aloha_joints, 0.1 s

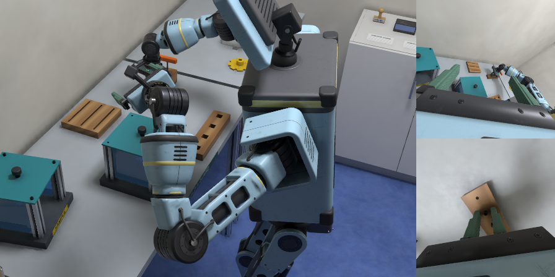R joints 92 50 -110 60 99 -67 -55, 526 -476 47, 0 0 -100, 89 -45 0, 24. L joints 72 59 -13 131 93 -69 -137, 377 196 530, 61 -74 -29, -63 -68 39, 110. Torso joints 514. Base. Camera -10 1374 1325, 13 -77 -62, -98 -19 3
[1.256, 1.024, -0.235, 2.290, 1.628, -1.206, -2.394, 1.00, 1.610, 0.877, -1.918, 1.048, 1.734, -1.164, -0.952, 0.22, 0.514, 0.000, 0.000, 0.000]

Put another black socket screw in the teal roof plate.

[1.256, 1.024, -0.235, 2.289, 1.628, -1.206, -2.395, 1.00, 1.610, 0.876, -1.918, 1.051, 1.733, -1.164, -0.951, 0.00, 0.514, 0.000, 0.000, 0.000]
